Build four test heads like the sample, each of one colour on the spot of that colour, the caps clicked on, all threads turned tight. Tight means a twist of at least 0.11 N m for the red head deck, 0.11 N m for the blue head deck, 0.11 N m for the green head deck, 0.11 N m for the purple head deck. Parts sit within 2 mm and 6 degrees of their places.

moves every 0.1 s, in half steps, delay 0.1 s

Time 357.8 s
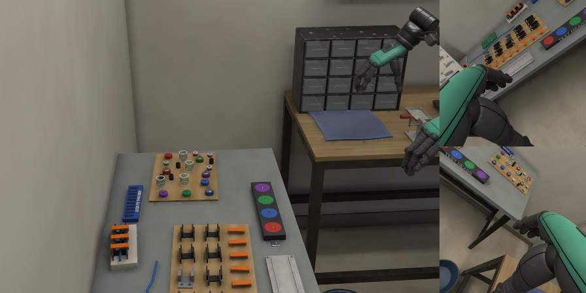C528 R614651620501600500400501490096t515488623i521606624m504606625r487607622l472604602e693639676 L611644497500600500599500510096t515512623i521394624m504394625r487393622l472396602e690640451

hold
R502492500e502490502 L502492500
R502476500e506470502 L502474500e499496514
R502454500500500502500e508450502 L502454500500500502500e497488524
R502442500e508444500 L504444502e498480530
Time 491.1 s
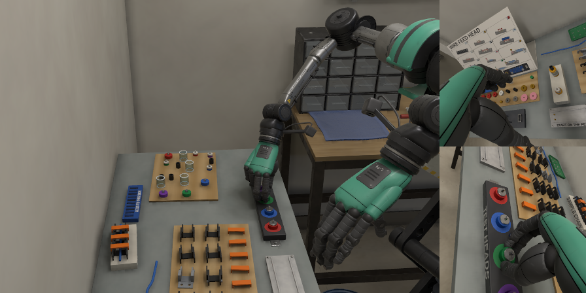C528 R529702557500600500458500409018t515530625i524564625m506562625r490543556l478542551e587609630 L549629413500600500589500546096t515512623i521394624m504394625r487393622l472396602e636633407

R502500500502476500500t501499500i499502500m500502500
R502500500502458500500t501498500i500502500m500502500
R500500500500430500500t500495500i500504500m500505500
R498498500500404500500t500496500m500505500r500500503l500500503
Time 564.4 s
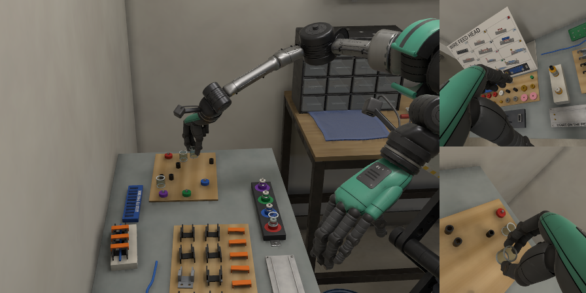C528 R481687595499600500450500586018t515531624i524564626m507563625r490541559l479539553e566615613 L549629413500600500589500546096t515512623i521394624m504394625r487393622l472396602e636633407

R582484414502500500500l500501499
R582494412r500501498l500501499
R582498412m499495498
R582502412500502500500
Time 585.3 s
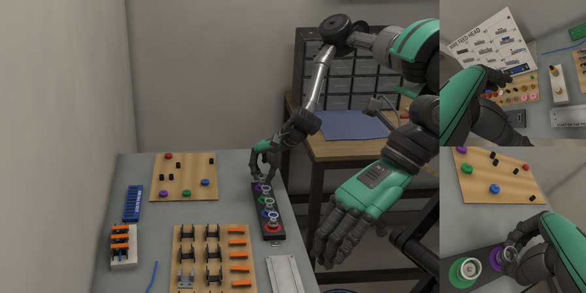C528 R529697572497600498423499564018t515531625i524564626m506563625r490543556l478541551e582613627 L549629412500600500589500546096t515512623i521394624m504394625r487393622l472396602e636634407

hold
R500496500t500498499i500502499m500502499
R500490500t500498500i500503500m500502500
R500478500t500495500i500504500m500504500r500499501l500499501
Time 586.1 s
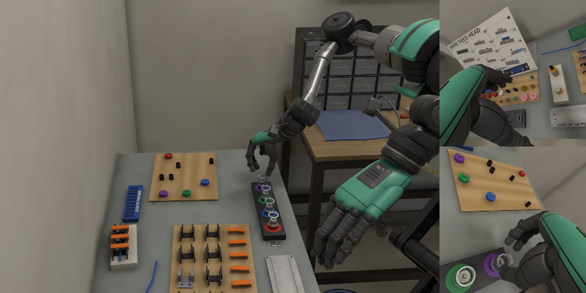C528 R526690573497600498423499564029t515524625i524569626m506568625r490540561l478540555e584612628 L550629412500600500589500546096t515512623i521394624m504394625r487393622l472396602e636634407

R405486521r500500502l501499504
R397494521r500500502
R397502521502500500500i499499500r500500502l500500501
R399512521r500500502e452504464
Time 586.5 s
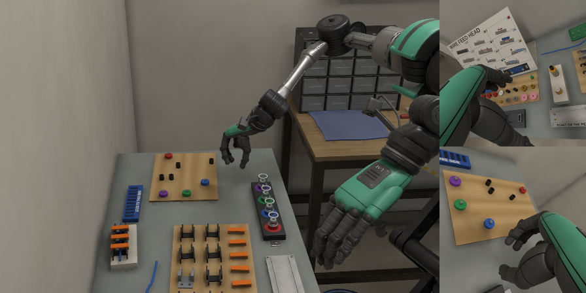C528 R507687577499600499423500564029t515525625i524569626m507568625r490540564l479539559e579612626 L549629412500600500589500546096t515512623i521394624m504394625r487393622l472396602e636634407

R405526519502500500500r500500502
R425538516502500500500
R452550510
R476544505
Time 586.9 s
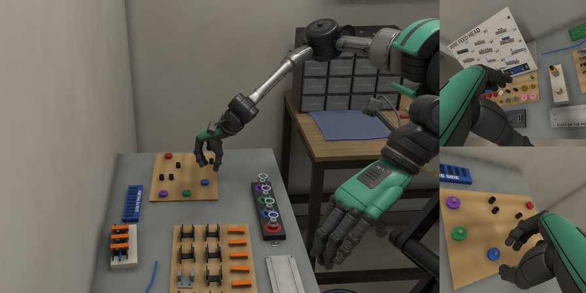C528 R490693580500600500423500564029t515525625i523568626m507568625r490540566l479539560e570614618 L549629412500600500589500546096t515512623i521394624m504394625r487393622l472396602e636633407

R490532503
R498518502
hold
hold
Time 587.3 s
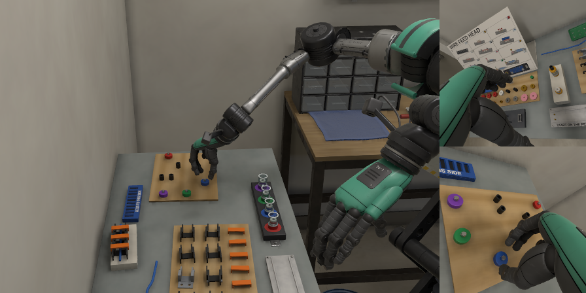C528 R488699581500600500423500564029t515525625i523568626m507568625r490540566l479539560e567616615 L549629412500600500589500546096t515512623i521394624m504394625r487393622l472396602e636633407

hold
R502508502
R504518502
R504526502
R502526502
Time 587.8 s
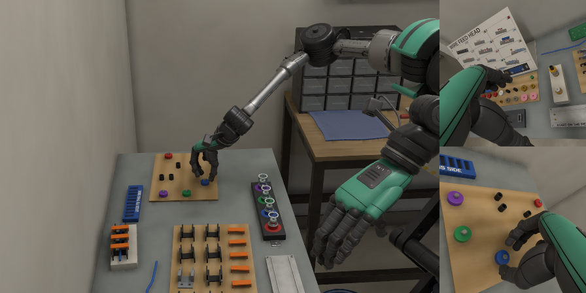C528 R488701581500600500423500564029t515525625i523568626m507568625r490540566l479539560e567616615 L549629412500600500589500546096t515512623i521394624m504394625r487393622l472396602e636633407

R500520500
R500514500
hold
hold
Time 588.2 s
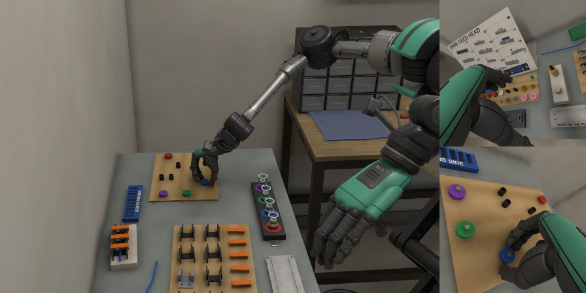C528 R488705581500600500423500564029t515525625i523568626m507568625r490540566l479539560e566617614 L549629412500600500589500546096t515512623i521394624m504394625r487393622l472396602e636633407

hold
Rt500506500i500494500m500496501
hold
Rt500506500i500494500m500495500
R500500500t500500499i500499500m500494500
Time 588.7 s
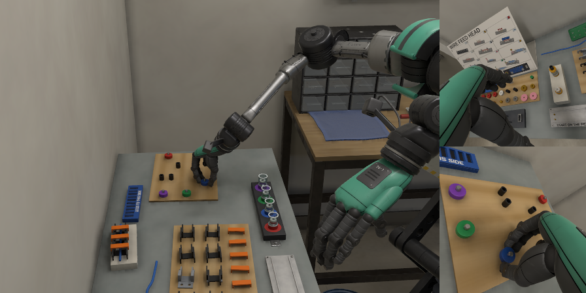C528 R488705581500600500423500564021t515528625i523564626m507565626r490540566l479539560e566617614 L549629412500600500589500546096t515512623i521394624m504394625r487393622l472396602e636633407

Rm500494499
Ri500499499m500494499
Rt500508499i500495499m500499499
Rt501514497i499493498m499498498r500500497l500500497
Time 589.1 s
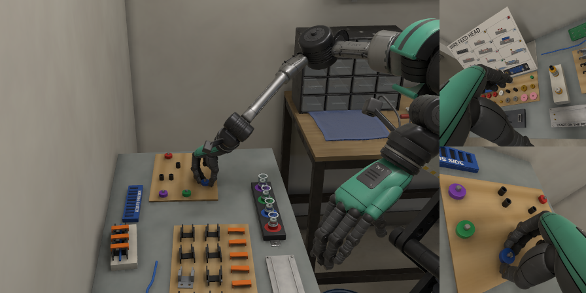C528 R488705581500600500423500564020t515527624i524563626m507560626r490540566l479539560e566617614 L549629412500600500589500546096t515512623i521394624m504394625r487393622l472396602e636633407

R500490500l501500497
R500472500i499493498m499496498r500500497
R506448496t501512497r500500497l501501498
R515430487m500495498r500500497l501500498
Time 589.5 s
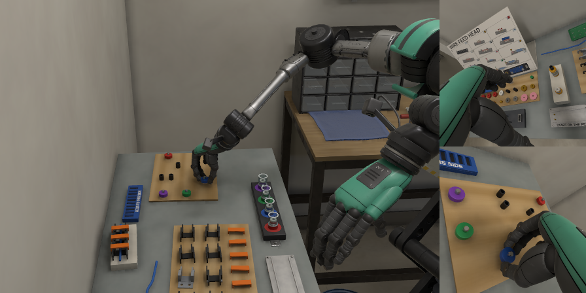C528 R488702581500600500423500564017t515530624i524563626m506561625r490540563l479539557e567617614 L549629412500600500589500546096t515512623i521394624m504394625r487393622l472396602e636633407

R533428470i499492498r500500497l500500498
R555440449t502514496i498491497r500500497l500500498
R575458432t502515496m500494498l500500498
R582476424t503516496i498490497r500501498l500501498
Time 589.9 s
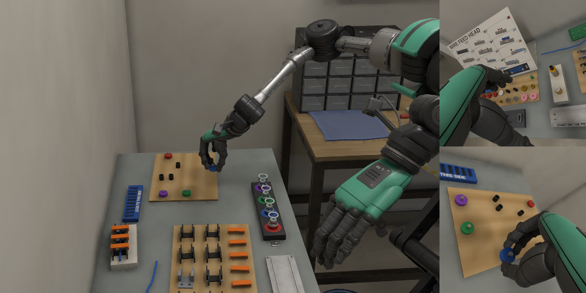C528 R496689574499600500423499564017t514530624i524562626m506560625r490540559l479540554e570614618 L549629412500600500589500546096t515512623i521394624m504394625r487393622l472396602e636633407

R586488422t503516495l500501498
R586498420r500501499e479500479
R586502420
R586504420r499501499l500501499
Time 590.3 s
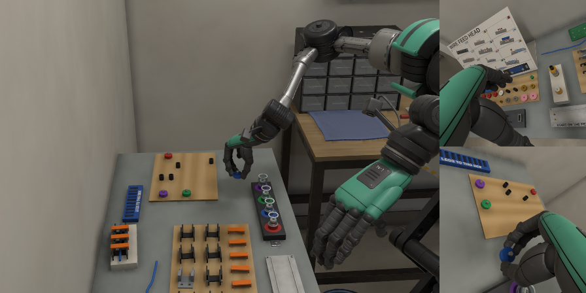C528 R513687558499600500423499564016t515530624i524563626m506560625r491541557l479541552e569614617 L549629412500600500589500546096t515512623i521394624m504394625r487393622l472396602e636633407

R582508426
R569512436
R552516453t502515496r500502499
R531518470
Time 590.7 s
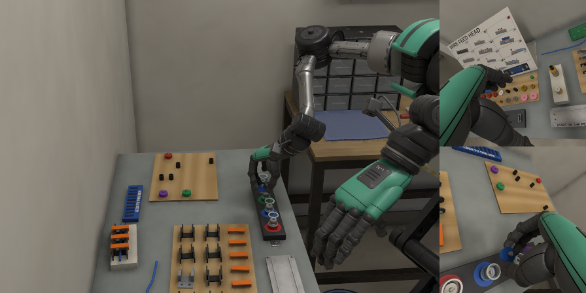C528 R528688544499600500423499564016t515530624i524563626m506560625r490542557l478542551e562616609 L549629412500600500589500546096t515512623i521394624m504394625r487393622l472396602e636634407

R517516485
hold
hold
hold
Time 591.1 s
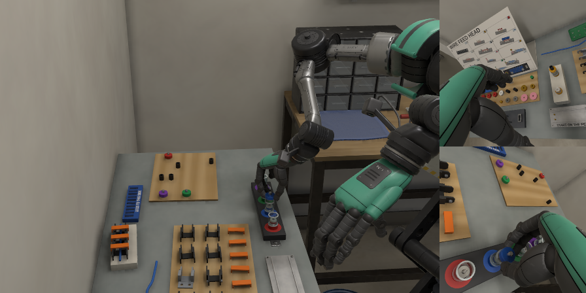C528 R531691541500600500423500564016t515530624i524563626m506560625r490543556l478542551e560618606 L549629412500600500589500546096t515512623i521394624m504394625r487393622l472396602e636634407

R500502502498500500500
R502504502498500502500
R502506502498500502500
R502506502
R500508502
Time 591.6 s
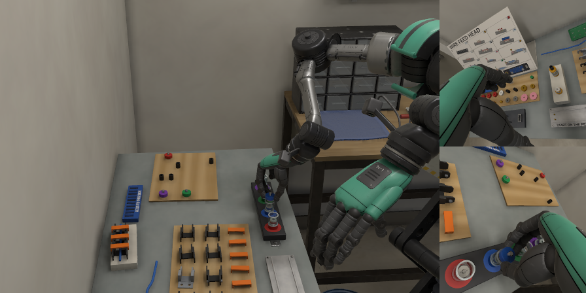C528 R531692542499600499423500564016t515530624i524563626m506560625r490543556l478542551e560618606 L549629412500600500589500546096t515512623i521394624m504394625r487393622l472396602e636634407

R500508500
R500506498
Ri498489496m500495498
hold
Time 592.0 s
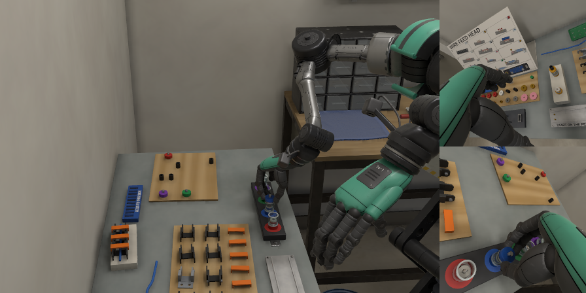C528 R531693542499600499424500564016t515530624i524563626m506560625r490543556l478542551e560619606 L549629412500600500589500546096t515512623i521394624m504394625r487393622l472396602e636634407

hold
Rt501508498i499494498m500498499
R500498500500498500500t500501500i500500501m500499500
Rt500499500i500501500m500501500
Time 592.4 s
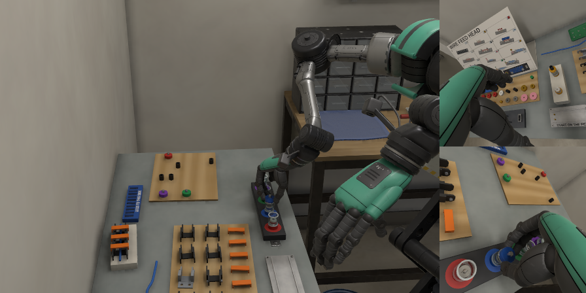C528 R531693542499600499423500564017t515530624i524563626m506561625r490543556l478542551e560619606 L549629412500600500589500546096t515512623i521394624m504394625r487393622l472396602e636634407

Rt500498500i500501500m500501500
R502494500t500498500i500502500m500502500
R500488500t500498500i500503500m500503500
R500478500t500498500m500503500
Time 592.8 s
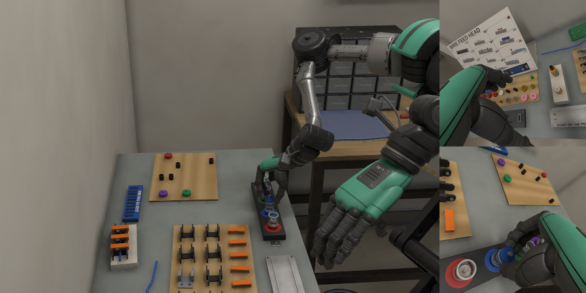C528 R531693542499600499423500564021t515527625i524565626m506562625r490543556l478542551e561618606 L549629412500600500589500546096t515512623i521394624m504394625r487393622l472396602e636634407

R498474500502502498500t500499500m500504500r500499502l500499501
R500480500r500498504l500499504
Rr500497505l500499503
R500498500i500500499r500499506l501499505
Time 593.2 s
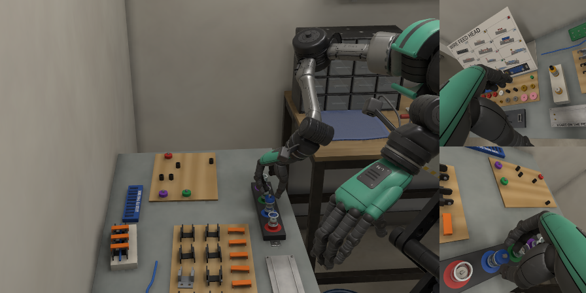C528 R531689542500600500423500564026t515526625i524568626m506567625r490542558l478541552e561617607 L549629412500600500589500546096t515512623i521394624m504394625r487393622l472396602e636634407

Rl500500503
Rr500501503l500500503
Rt500506500i500495500m500495500r500500503l501499503
R500498500i500490500
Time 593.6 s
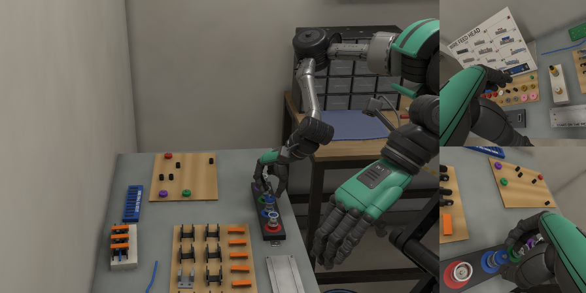C528 R531689542500600500423500564027t515526625i524567625m506567625r490541564l478540557e561617607 L549629412500600500589500546096t515512623i521394624m504394625r487393622l472396602e636634407

Rt500506500i500496500m500495500
Rt500505500i500495500m500495500
R500502500t500502500i499499500m500499500
R500506500t501507498i499495499m500497498r500500499l500500499
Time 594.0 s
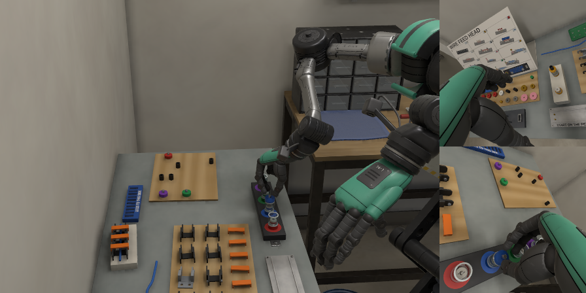C528 R531688542500600500423500564013t515533625i524560625m506561626r490541566l479539559e561617607 L549629412500600500589500546096t515512623i521394624m504394625r487393622l472396602e636634407

R500508500t500503499i500499499m500498499r500499500l500500501
R500508500t501507498i500497499m500496499r500500499l500500499
R500512500t501510497i499496499m500494499r500500497l500500497
R500518500t501512496i499494499m500494498l501500497
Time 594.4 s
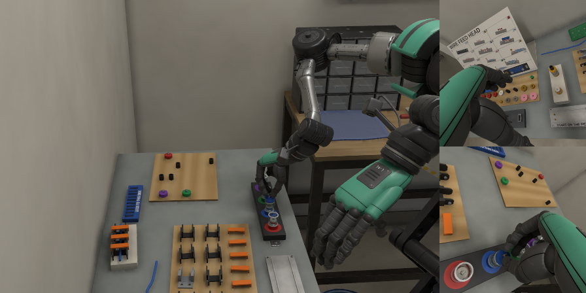C528 R531690542500600500423500564004t515538623i524557624m506558624r490540566l479539559e560618606 L549629412500600500589500546096t515512623i521394624m504394625r487393622l472396602e636634407

R500522500t500505498i499498499m500498499r500500497l501501497
R500530502t500493502i501504501m500504502r500500502l500500502
R500532504t500491504m500506503r500500502l500500502
Rt501492503i501505502m500504502r500500503l500500503
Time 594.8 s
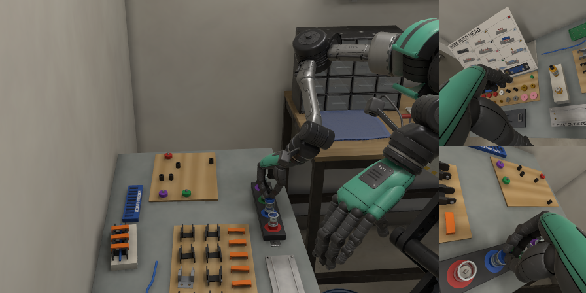C528 R531691541498600500423499564000t514542622i523555624m506554623r490540563l479539556e560618606 L550629412500600500589500546096t515512623i521394624m504394625r487393622l472396602e636633407

R498520506t501498501i500502501m500501501r500500501l500500501
R498500506t501499500i500501500r500501498l500500499
R498480506502500496500m500499500r500500497l500500497
R498460504t501501500r500500497
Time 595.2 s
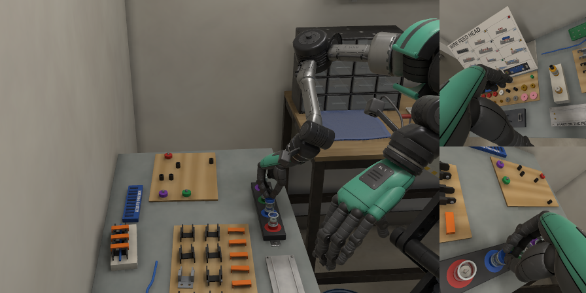C528 R531691541499600500423500564000t514541622i523556624m506555624r490540565l479539558e560618606 L550630412500600500589500546096t515512623i521394624m504394625r487393622l472396602e636634407

R502452502t500495502i501502501m500503501r500500502l500500502e502478506
R504458500r500500502l500500502
R502472500
Rr500500502l500500501
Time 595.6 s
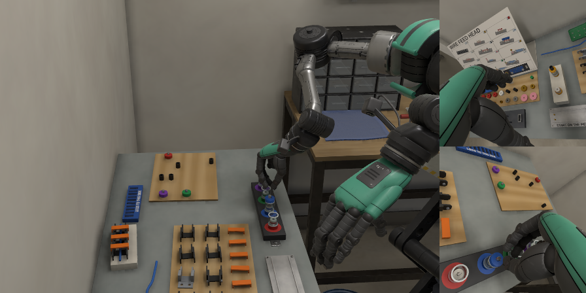C528 R531683542500600500423500564005t515537624i524558625m506557625r490540564l478539558e561615607 L550629413500600500589500546096t515512623i521394624m504394625r487393622l472396602e636633407

hold
R500500500
hold
R498498500t500497500i500503500m500503500
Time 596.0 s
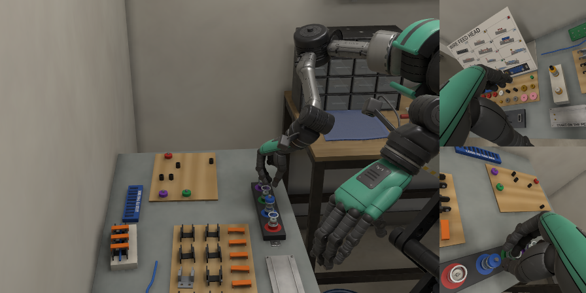C528 R531682542500600500423500564007t515536624i524558625m506558625r490540566l478539559e561614608 L549629412500600500589500546096t515512623i521394624m504394625r487393622l472396602e636633407

R484500507t500491500i500509500m500509500
R467500516t500490500i500510500m500510500
R443502527
R426502534
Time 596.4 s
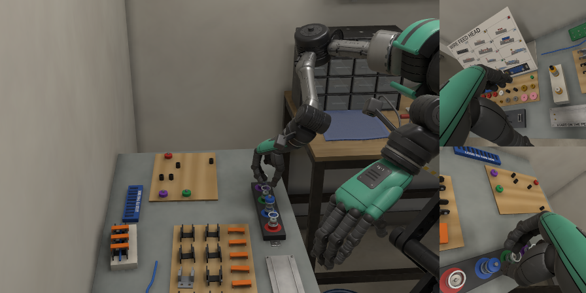C528 R528682543500600500423500564022t515528624i524565625m506565625r490540566l478539559e562614608 L549629412500600500589500546096t515512623i521394624m504394625r487393622l472396602e636633407

R412502541
R402500543m500501500
R398502545
R398504545
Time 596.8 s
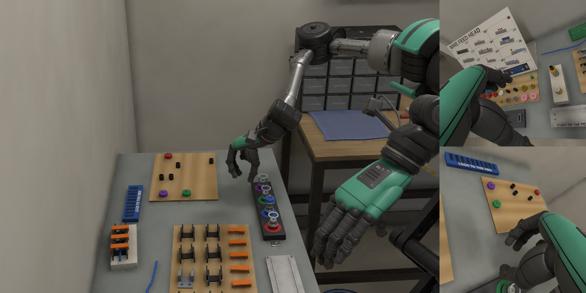C528 R511682550501600500423501564028t515525624i524568625m506569625r490540566l478539559e563614611 L549629412500600500589500546096t515512623i521394624m504394625r487393622l472396602e636633407

R398508545
R398516545
R402530543
R412544539
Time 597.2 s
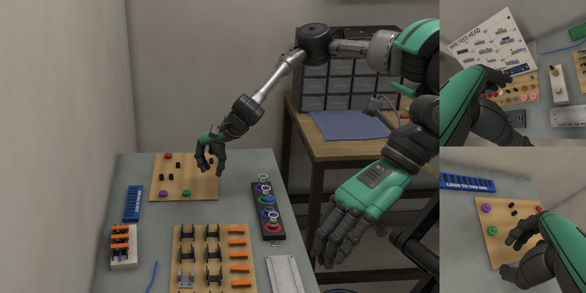C528 R491684560501600500423501564029t515525624i524568625m506569625r490540566l478539559e562614609 L549629412500600500589500546096t515512623i521394624m504394625r487393622l472396602e636633407

R433554529
R457558518e482514469
R478550509
R492536502
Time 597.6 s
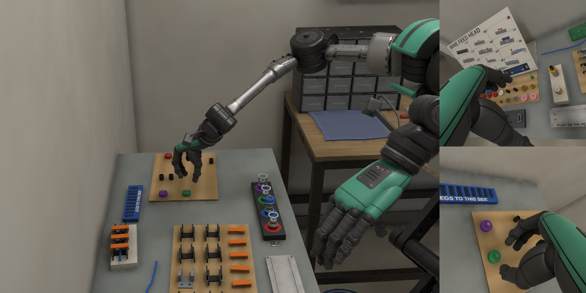C528 R477694566501600500423501564029t515525624i524569625m506569625r490540566l478539559e558617602 L549629412500600500589500546096t515512623i521394624m504394625r487393622l472396602e636633407

R500520500
hold
hold
hold
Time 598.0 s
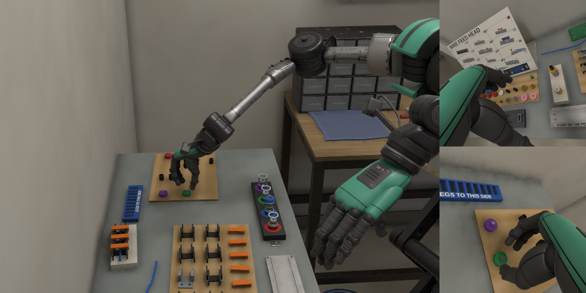C528 R475699567500600500423500564029t515525624i524569625m506569625r490540566l478539559e557618600 L549629412500600500589500546096t515512623i521394624m504394625r487393622l472396602e636633407

hold
R502510500
R502520500
R502526500
R502526502
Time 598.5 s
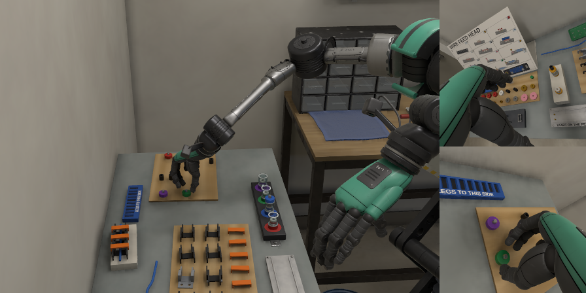C528 R476701566500600500423500564029t515525624i524569625m506569625r490540566l478539559e557619600 L549629412500600500589500546096t515512623i521394624m504394625r487393622l472396602e636633407

R500520502
R500514500
hold
hold
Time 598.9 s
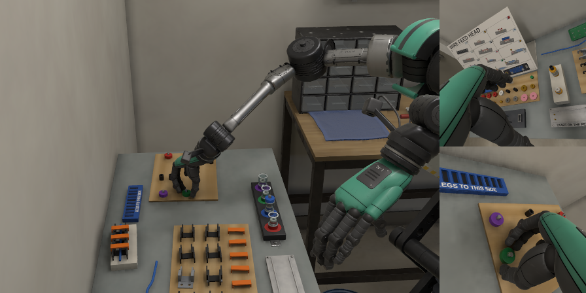C528 R476705567500600500423500564029t515525624i524569625m506569625r490540566l478539559e556621599 L549629412500600500589500546096t515512623i521394624m504394625r487393622l472396602e636633407

hold
Rt500503500i500499500m500497500
Rt500505500i500496500m500495500
Rt500505500
Rt500505500i500496500m500495500
Rt500504500i500496500m500495500
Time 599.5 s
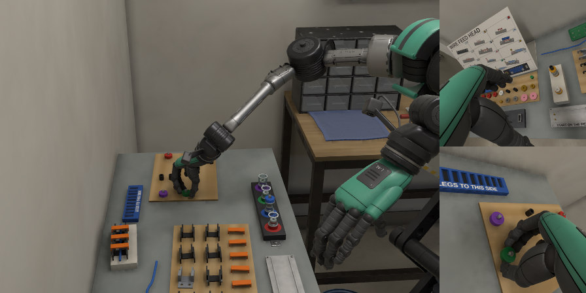C528 R476705567500600500423500564021t515529624i524566625m506565625r490540566l478539559e556621599 L549629412500600500589500546096t515512623i521394624m504394625r487393622l472396602e636633407

Rt500499500i500501500m500498500
Rt501506498i499498500m500498499r500500499
Rt502513496i499496499m500496498r500500497l501501498
R500496500
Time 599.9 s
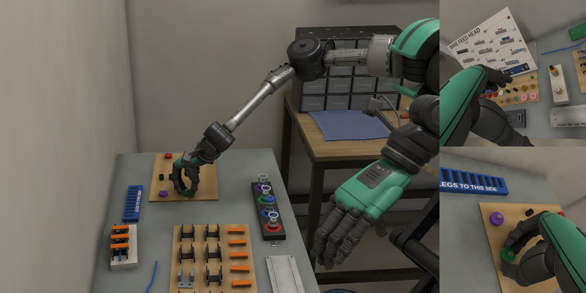C528 R476705567500600500423500564019t515530624i524565625m506563626r490540566l478539559e556621599 L549629412500600500589500546096t515512623i521394624m504394625r487393622l472396602e636633407

R500480500t501511497i499494498m500495498r500500497l501501497
R502460500r500500497
R510434499l500500498
R522418499r500500497l500500498
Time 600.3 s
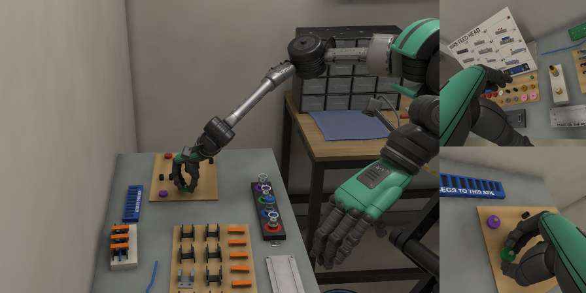C528 R476700567500600500423500564017t515531624i524565625m506563625r491540562l479540556e557620600 L549629412500600500589500546096t515512623i521394624m504394625r487393622l472396602e636633407

R552418491t500512497m500494498l500500498
R583432486500500500500t501514496i499493498m500493497r499500497l500500498
R605452483t501515496i499492498l500501498
R615472480500500500500r500501498l500501498
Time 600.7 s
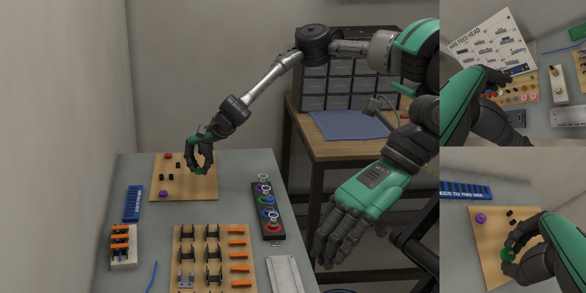C528 R488685565499600500423499564017t515532624i524564625m506563625r490540559l479540553e562614609 L549629412500600500589500546096t515512623i521394624m504394625r487393622l472396602e636633407

R621490480500500500500l500501498
R623500480t501515495r500501499
R621506480500500500500
R617512478r499501499
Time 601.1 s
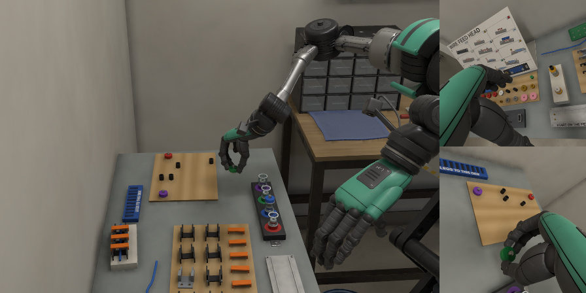C528 R511683561498600500423499564017t515532624i524564625m506563625r490541557l478542551e569613617 L549629412500600500589500546096t515512623i521394624m504394625r487393622l472396602e636633407

R599524483
R573532488
R542536494
R516532495
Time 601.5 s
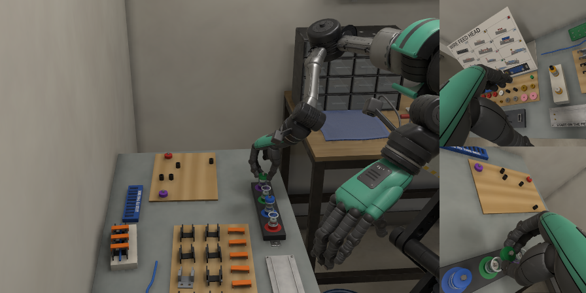C528 R529687557498600500423498564017t515532624i524564625m506563625r490542556l478542551e572614620 L550629412500600500589500546096t515512623i521394624m504394625r487393622l472396602e636633407

R502520500
R500508500
hold
hold
hold
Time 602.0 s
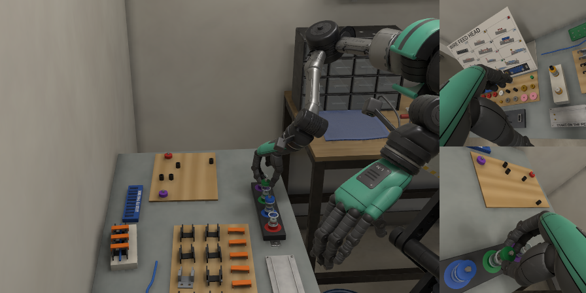C528 R530691557498600500423499564017t515532624i524564625m506563625r490542556l478542551e571615619 L549629412500600500589500546096t515512623i521394624m504394625r487393622l472396602e636633407

R502502498502500504500
R502506496504500506500
R504508496
R500506498
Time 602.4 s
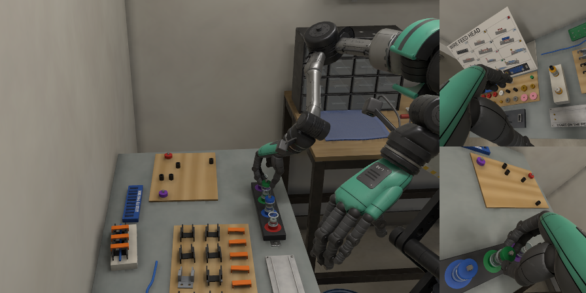C528 R530692557496600502423496564017t515532624i524564625m506563625r490542556l478542551e570616618 L549629412500600500589500546096t515512623i521394624m504394625r487393622l472396602e636633407

R500508500
R500508500
hold
R502502500
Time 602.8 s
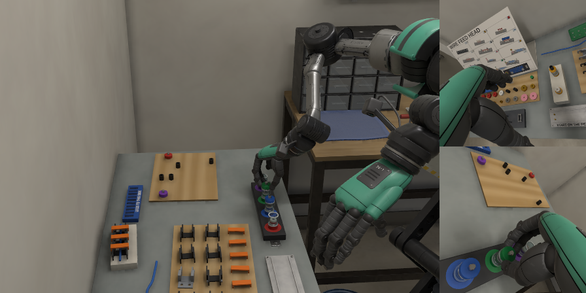C528 R530693557496600502423496564017t515532624i524564625m506563625r490542556l478542551e570617617 L549629412500600500589500546096t515512623i521394624m504394625r487393622l472396602e636633407

hold
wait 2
Rt501507498i499496499m500496498
R500498500500498502500t500499500i500499500m500499500
Ri500501500m500501500
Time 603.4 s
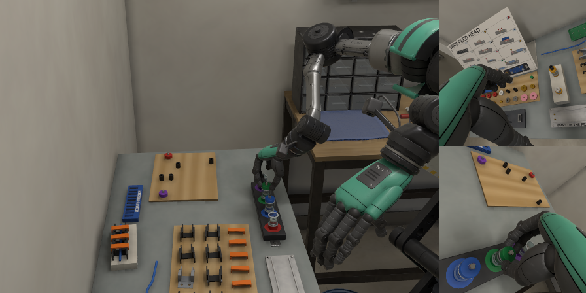C528 R530693557496600502423496564017t515532624i524565625m507563625r490542556l478542551e570617617 L549629412500600500589500546096t515512623i521394624m504394625r487393622l472396602e636633407

Rt500499500i500502500m500502500
R500494500t500499500i500502500m500502500
R500490500500500498500t500498500i500503500m500503500
R498478502498502494500t500498500m500502500
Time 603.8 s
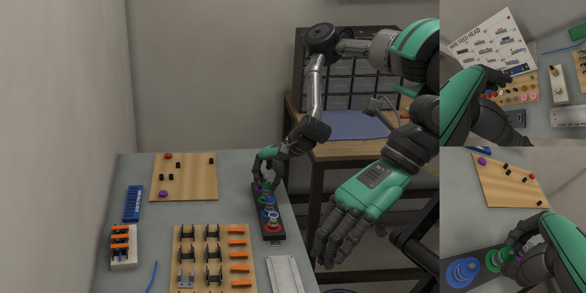C528 R530693557495600502423495563021t514530624i524567626m507565625r490542556l478542551e570617618 L549629412500600500589500546096t515512623i521394624m504394625r487393622l472396602e636633407

R496472502495502490500t500497500i499500500r500500503l500499503
R496478502r500499504
Rr501497504l501498506
Ri500499500r500499505
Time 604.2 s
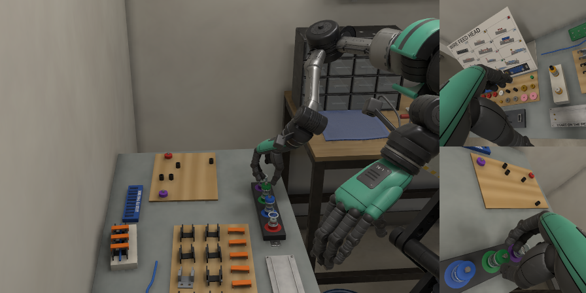C528 R530689557500600500423500564026t514527624i524568626m507567626r490542559l478541553e571615619 L549629412500600500589500546096t515512623i521394624m504394625r487393622l472396602e636633407

Rt501500500r500500504l500500503
Rr500501503l500500502
R500498500t500504500i500494500m500494500r500500503l500499502
R500496500l501499502
